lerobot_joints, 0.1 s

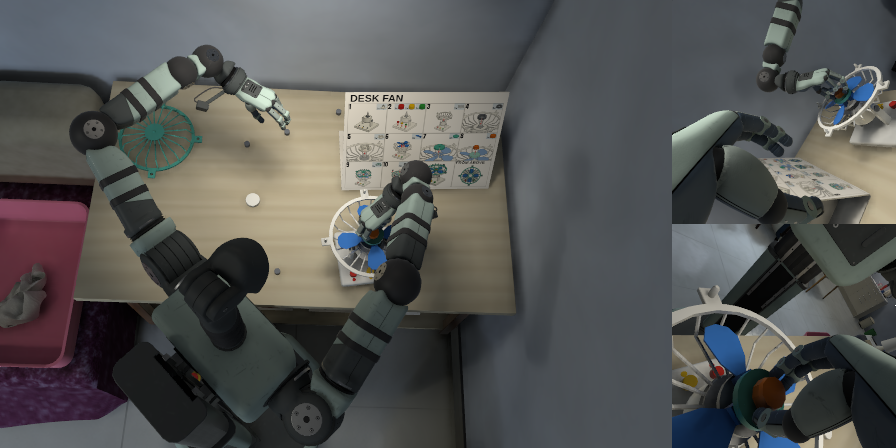R joints 114 -8 31 53 -9 -96 -130, 482 4 183, -4 -1 -100, -98 21 4, 27, tips 12 18 104, 20 58 106, 6 57 105, -8 34 55. L joints 171 65 6 94 13 -62 -97, 462 335 312, 15 -36 -92, -33 86 -39, 53, tips 12 -6 104, 20 -72 105, 5 -72 105, -8 -34 55. Torso joints 700. Base. Camera -7 -260 1580, 29 23 -93, 71 -70 5
{"right_j1.pos": 113.8, "right_j2.pos": -8.5, "right_j3.pos": 30.8, "right_j4.pos": 52.5, "right_j5.pos": -9.5, "right_j6.pos": -96.0, "right_j7.pos": -129.8, "right_grip.pos": 33, "right_thumb_x.pos": 12.0, "right_thumb_y.pos": 18.1, "right_thumb_z.pos": 104.3, "right_index_x.pos": 20.4, "right_index_y.pos": 58.0, "right_index_z.pos": 105.6, "right_middle_x.pos": 5.7, "right_middle_y.pos": 56.6, "right_middle_z.pos": 105.1, "right_ring_x.pos": -8.4, "right_ring_y.pos": 33.5, "right_ring_z.pos": 55.4, "left_j1.pos": 170.8, "left_j2.pos": 65.4, "left_j3.pos": 5.7, "left_j4.pos": 93.9, "left_j5.pos": 13.4, "left_j6.pos": -62.2, "left_j7.pos": -96.6, "left_grip.pos": 66, "left_thumb_x.pos": 12.4, "left_thumb_y.pos": -6.4, "left_thumb_z.pos": 104.2, "left_index_x.pos": 20.0, "left_index_y.pos": -72.2, "left_index_z.pos": 105.2, "left_middle_x.pos": 4.8, "left_middle_y.pos": -72.2, "left_middle_z.pos": 105.3, "left_ring_x.pos": -8.2, "left_ring_y.pos": -33.5, "left_ring_z.pos": 55.4, "t1.pos": 700.1, "forward.pos": 0.0, "left.pos": 0.0, "turn_left.pos": 0.0}

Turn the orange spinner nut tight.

{"right_j1.pos": 118.2, "right_j2.pos": 2.7, "right_j3.pos": 38.1, "right_j4.pos": 68.2, "right_j5.pos": -0.3, "right_j6.pos": -76.2, "right_j7.pos": -115.0, "right_grip.pos": 29, "right_thumb_x.pos": 13.1, "right_thumb_y.pos": 22.6, "right_thumb_z.pos": 103.8, "right_index_x.pos": 19.4, "right_index_y.pos": 54.4, "right_index_z.pos": 105.1, "right_middle_x.pos": 5.2, "right_middle_y.pos": 55.3, "right_middle_z.pos": 104.9, "right_ring_x.pos": -8.4, "right_ring_y.pos": 33.6, "right_ring_z.pos": 55.0, "left_j1.pos": 171.0, "left_j2.pos": 65.4, "left_j3.pos": 5.6, "left_j4.pos": 94.0, "left_j5.pos": 13.5, "left_j6.pos": -62.2, "left_j7.pos": -96.7, "left_grip.pos": 66, "left_thumb_x.pos": 12.3, "left_thumb_y.pos": -6.6, "left_thumb_z.pos": 104.3, "left_index_x.pos": 20.1, "left_index_y.pos": -72.6, "left_index_z.pos": 105.2, "left_middle_x.pos": 4.9, "left_middle_y.pos": -72.0, "left_middle_z.pos": 105.3, "left_ring_x.pos": -8.2, "left_ring_y.pos": -33.8, "left_ring_z.pos": 55.9, "t1.pos": 700.0, "forward.pos": 0.0, "left.pos": 0.1, "turn_left.pos": 0.0}
